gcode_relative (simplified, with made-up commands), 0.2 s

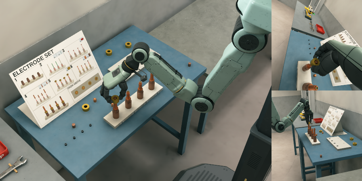R 519 241 154, 0 0 -100, 60 80 0, 27, tips 20 32 148, 31 79 150, 8 78 149, -14 52 67. Base. Camera -242 1038 1402, 42 -53 -74, -78 -63 0

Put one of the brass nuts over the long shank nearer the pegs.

G91 G1 X0.5 Y-0.6 Z-15.8 A-0.1 B0.0 C7.6 S12.1
